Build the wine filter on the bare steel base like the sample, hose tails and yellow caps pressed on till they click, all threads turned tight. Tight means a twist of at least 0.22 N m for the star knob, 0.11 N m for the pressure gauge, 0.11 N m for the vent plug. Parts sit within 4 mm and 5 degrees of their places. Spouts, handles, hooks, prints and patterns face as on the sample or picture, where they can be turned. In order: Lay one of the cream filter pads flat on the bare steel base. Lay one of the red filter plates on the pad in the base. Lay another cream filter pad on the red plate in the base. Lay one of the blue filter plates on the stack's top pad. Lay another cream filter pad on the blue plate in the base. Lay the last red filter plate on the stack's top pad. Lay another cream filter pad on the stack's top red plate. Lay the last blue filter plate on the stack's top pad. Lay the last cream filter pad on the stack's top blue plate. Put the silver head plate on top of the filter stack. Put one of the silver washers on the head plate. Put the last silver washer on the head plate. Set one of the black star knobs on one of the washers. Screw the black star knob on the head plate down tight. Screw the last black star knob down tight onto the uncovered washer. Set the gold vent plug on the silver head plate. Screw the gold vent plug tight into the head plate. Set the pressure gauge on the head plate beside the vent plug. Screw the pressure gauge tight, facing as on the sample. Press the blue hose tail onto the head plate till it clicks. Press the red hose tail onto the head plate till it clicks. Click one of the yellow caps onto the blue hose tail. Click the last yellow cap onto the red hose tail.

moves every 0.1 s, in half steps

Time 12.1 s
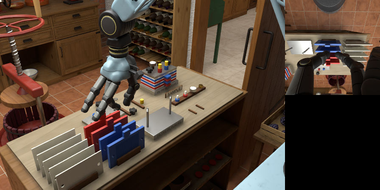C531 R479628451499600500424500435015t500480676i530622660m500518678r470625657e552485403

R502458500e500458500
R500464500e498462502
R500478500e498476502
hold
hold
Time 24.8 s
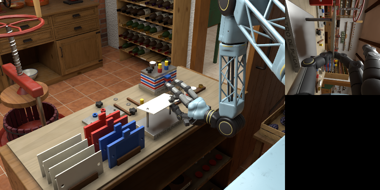C531 R531668511428509569495400507000t500490675i530600675m500510677r470594676e573548470

R500514500
R500530500
R500540500
R500542498
R500542498
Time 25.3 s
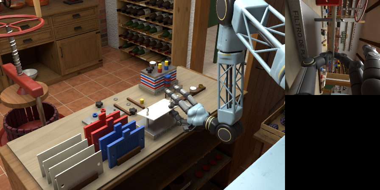C531 R531677511428509569495400507000t500490675i530600675m500510677r470594676e573556472

R500542500496500498500
R500534500491500491500
R500522500487500487500t500520490i500498500m500466480
R498512500487500487500
R500508502491502491500i500498501
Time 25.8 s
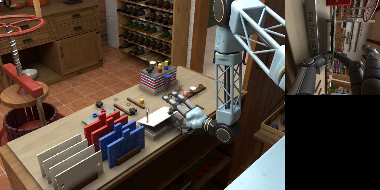C531 R530684511429520568487402516000t500490675i530598675m500510677r470594676e571557472

Ri500497501
R500500500498500498500
R500500500
hold
Rt500515493m500473486
R500498500500502498500t500505498m500490496
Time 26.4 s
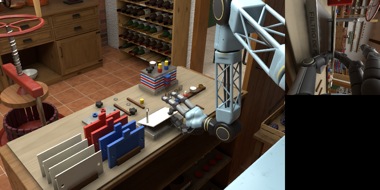C531 R531685511430522568486403517000t500490675i530595676m500511677r470594676e570555472

R500496500t500499500m500500501
R500496498500502498500m500501500
R500496498500504496500t500500499
R502494496498506494500t500500499m500500499
R504494492495506492500t500497499i500502499m500502499r500502499
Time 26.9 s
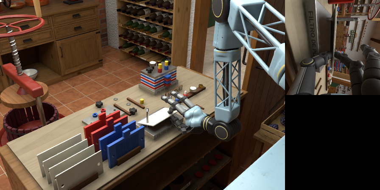C531 R531684511433524570483403518002t500488675i530595676m500513678r470594676e568552471

R509498491493502490500t500495500m500504499
R513502487489500489500t500495500
R513506487489500489500t500498500m500501500
R513506487491500491500
R511508487492500494500
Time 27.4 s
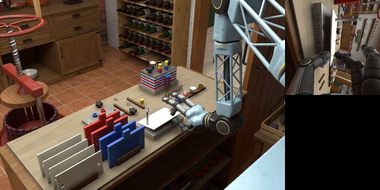C531 R534685507437537568475407527009t500483675i530596675m500516677r470596675e567545468

R511506487494500496500t500499500i500506497r500506498
R513496487496500496500t500499501i500514492m500501501r500517491
R515484485498500496500t500498501i500517490r500520488
R515472485496500496500i500515490r500518488
R511468489i500512492r500513491
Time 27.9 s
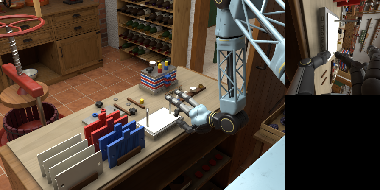C531 R538683503438542567471409530012t500482676i530612666m500517678r470615664e567540466

R506478494498500498500t500499500i500509494r500509493
Ri500506496
Ri500505496
Ri500504497
R498496500t500498500m500502500r500501499
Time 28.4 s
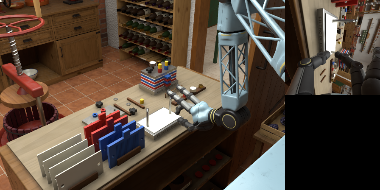C531 R538680503439543566470410531012t500481676i530622659m500517678r470624658e567536465

R498480500496500496500t500497500m500503500
R496460500491500491500t500497500m500503500
R488444499487500487500
R480438499483500485500
R468438496479500481500
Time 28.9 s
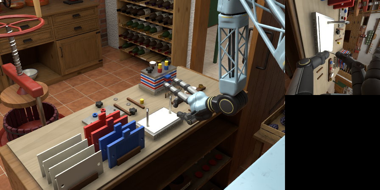C531 R537671503442552563464415538018t500478676i530625657m500520678r470625657e565518454

R446442493477500479500
R423450489475500476500
R405466488476500474500
R395478485476500474500
R391486483475500476500
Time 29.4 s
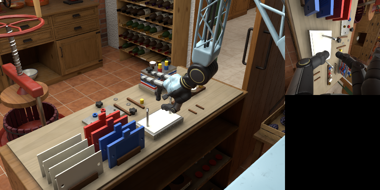C531 R515659499456577547448436556019t500478676i530625657m500520678r470625657e554496433

R391488485475500476500
R391490485475500476500
R389490483475500476500
R391490483475500476500
R393490483477500479500
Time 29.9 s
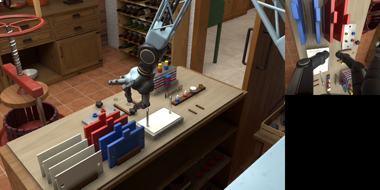C531 R484656494475593527437463568019t500478676i530625657m500520678r470625657e550497432

R393492485477500479500
R393496483475500476500
R401504486475500476500
R419512489477500481500
R448518493483500485500
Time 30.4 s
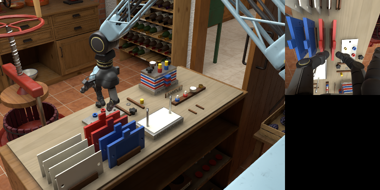C531 R457656490495600505433493573019t500478676i530625657m500520678r470625657e537514439

R476518496491500491500
R492512498
R498504498500500500500
hold
R500500500
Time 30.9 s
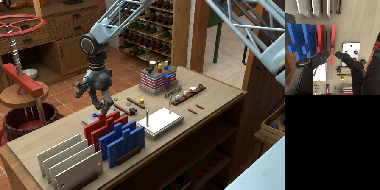C531 R454659489499600500432499574019t500478676i530625657m500520678r470625657e533520441

hold
R502498502
hold
hold
R500516500
R502530500
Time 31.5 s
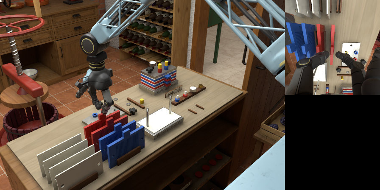C531 R454660490499600500432499574019t500478676i530625657m500520678r470625657e532521441

R502538500
R500534500
R500528500
R500520500e499516510
R500510500
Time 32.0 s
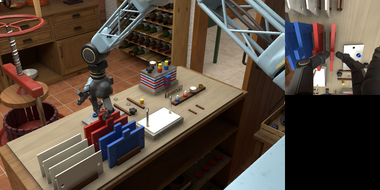C531 R454668490499600500432499574019t500478676i530625657m500520678r470625657e531526444

R502502500
hold
hold
Rt500502500m500498500
Rt500505500m500495500
Rm500495500
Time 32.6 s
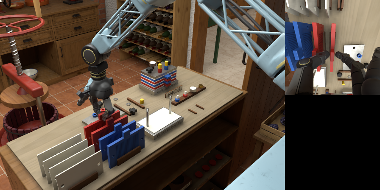C531 R454669490499600500432499574016t500479676i530625657m500518678r470625657e531526444

Rt500505500m500494500
R500500500500502500500t500505500m500494500
Rt500501500m500498499
Rt500514494i500498502m500477489r500496503
R500498500t500528485i500494505m500458473r500493506
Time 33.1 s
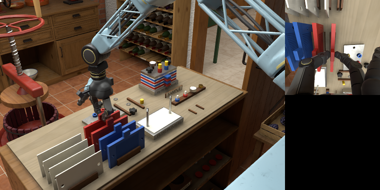C531 R454669490499600500433499574007t500483676i530625657m500514678r470624658e531526444

R500486500t500538476i500492507m500447459r500493506
R500470500500498500500i500492506r500492506
R500454500i500492506m500447460r500492506
R502444500500498500500t500536478i500492506r500492506
R502428500506498504500i500492505r500492505
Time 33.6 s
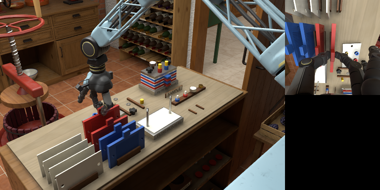C531 R454662490499600501432499574004t500485675i530614666m500513677r470613666e533521442

R502412498511498511500i500492505r500492505
R502400496517498517500i500494504r500492505
R504396496521496521500i500493504r500492505
R504394498523492523500r500492504
R506396498523490523500
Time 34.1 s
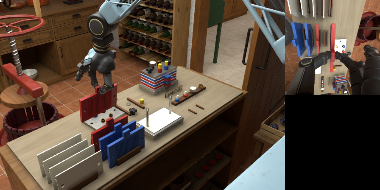C531 R454637490484598515432478570004t500485674i530603673m500513677r470601674e544498428

R510404499521490523500i500497501e563426450
R516414499520490525500i500497501r500497501e565436454
R530432502522490525500e563444456
R544454505522490527500i500496502e559454462
R560482508520492527500e550466471
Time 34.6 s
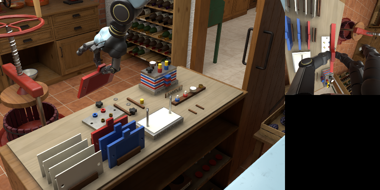C531 R460613490458584534435446553004t500485674i530598675m500513677r470595676e561481415

R575504513520494527500
R585524513520496527500
R593536514520498527500e527504518
R597544516520500527500e524516538
R599546518520502527500e519528553
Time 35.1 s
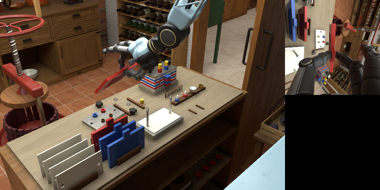C531 R481618494440566546448424540004t500486674i530595677m500513678r470595676e569479416

R597546514520506527500e518542565
R595546514522508527500
R595548516522510527500
R591550516522510525500t500535479m500446458
R581550513521510523500
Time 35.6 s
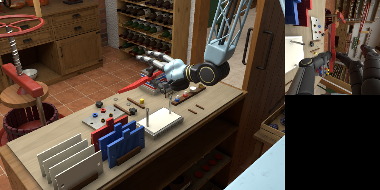C531 R510632498431536562472407524004t500486674i530595677m500513678r470595676e576494438

R569548510521508523500
R558550510521508521500
R544552507519506519500
R536554506517506519500
R528556504517506519500
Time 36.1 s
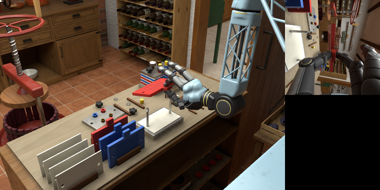C531 R525645500431512571491401508004t500486674i530595677m500513678r470595676e583522461

R522560503517504517500
R514560501517502515500
R508550501513502513500
R502536498509502511500
R500518498
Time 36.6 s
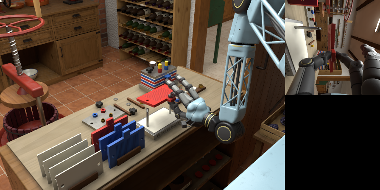C531 R529659501432495573503400495004t500486674i530595677m500513678r470595676e586550472

hold
hold
hold
hold
hold
R498500500
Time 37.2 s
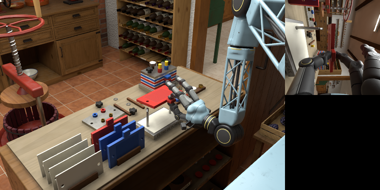C531 R529659501432494573504400495004t500486674i530595677m500513678r470595676e586551473

R498510500502500502500t500534480
R500520502
R500524502
R500522502
R500518500
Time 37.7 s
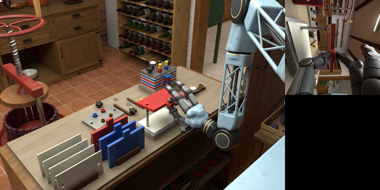C531 R528665501432493573504400494004t500486674i530595677m500513678r470595676e585557474

R500516498
R500514500
R500510500
R500506500
hold
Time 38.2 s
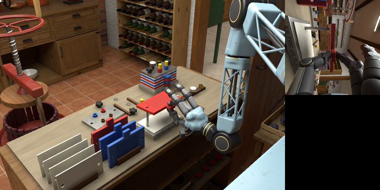C531 R528668501432493573504400494004t500486674i530595677m500513678r470595676e585561475

hold
hold
R500514498
R500532498
R500546500m500445457e525552510
R500548502e545552511
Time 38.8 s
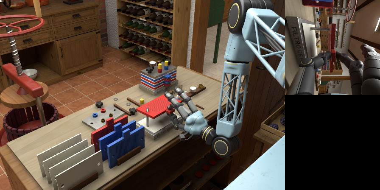C531 R528673501432493573504400494004t500486674i530595677m500513678r470595676e587567476

R502544500e532546508
R498536498500498500500
R496522498
hold
R500500500
